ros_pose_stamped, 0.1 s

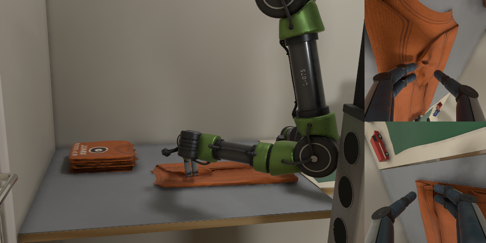R 510 83 843, 60 11 -79, -79 -7 -61, 34, tips 0 -26 145, 12 25 147, -12 25 147. L 391 423 852, 61 -6 -79, 78 19 59, 34, tips 0 26 146, 12 -25 147, -12 -25 147. Base. Camera -813 463 1307, 97 -1 -24, -1 -100 2
right_pose: {position: {x: 0.5100, y: 0.0828, z: 0.8428}, orientation: {x: -0.703, y: 0.634, z: -0.199, w: 0.255}}
right_gripper: {position: 0.0345}
right_thumb: {thumb_x: 0.0000, thumb_y: -0.0265, thumb_z: 0.1454}
right_index: {index_x: 0.0115, index_y: 0.0251, index_z: 0.1466}
right_middle: {middle_x: -0.0115, middle_y: 0.0251, middle_z: 0.1468}
left_pose: {position: {x: 0.3909, y: 0.4226, z: 0.8519}, orientation: {x: 0.608, y: 0.725, z: 0.181, w: 0.268}}
left_gripper: {position: 0.0345}
left_thumb: {thumb_x: 0.0000, thumb_y: 0.0263, thumb_z: 0.1457}
left_index: {index_x: 0.0115, index_y: -0.0254, index_z: 0.1468}
left_middle: {middle_x: -0.0115, middle_y: -0.0251, middle_z: 0.1467}
base: {forward: 0.0000, left: 0.0000, turn_left: 0.000}

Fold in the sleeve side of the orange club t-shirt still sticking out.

right_pose: {position: {x: 0.5031, y: 0.0819, z: 0.8530}, orientation: {x: -0.706, y: 0.637, z: -0.190, w: 0.245}}
right_gripper: {position: 0.0355}
right_thumb: {thumb_x: 0.0000, thumb_y: -0.0266, thumb_z: 0.1454}
right_index: {index_x: 0.0115, index_y: 0.0251, index_z: 0.1465}
right_middle: {middle_x: -0.0115, middle_y: 0.0250, middle_z: 0.1467}
left_pose: {position: {x: 0.3829, y: 0.4209, z: 0.8611}, orientation: {x: 0.613, y: 0.725, z: 0.172, w: 0.263}}
left_gripper: {position: 0.0354}
left_thumb: {thumb_x: 0.0000, thumb_y: 0.0264, thumb_z: 0.1456}
left_index: {index_x: 0.0115, index_y: -0.0251, index_z: 0.1467}
left_middle: {middle_x: -0.0115, middle_y: -0.0253, middle_z: 0.1466}
base: {forward: -0.0001, left: 0.0000, turn_left: 0.000}
